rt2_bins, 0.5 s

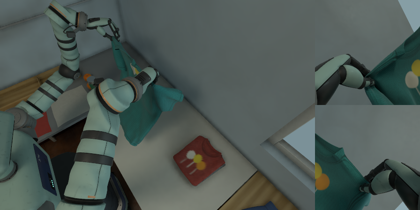R 585 -51 574, 37 32 -87, 89 13 43, 0, tips 12 31 106, 17 42 105, 5 41 106. L 584 221 574, 37 -32 -87, -89 12 -43, 0, tips 11 -35 105, 17 -44 106, 3 -44 106. Base. Camera 416 -377 980, 28 49 -83, 84 -54 -3

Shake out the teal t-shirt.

0 148 129 155 131 103 127 255 128 128 128 128 128 128 128 128 128 148 129 155 126 104 128 255 128 128 128 128 128 128 128 128 128 128 128 128
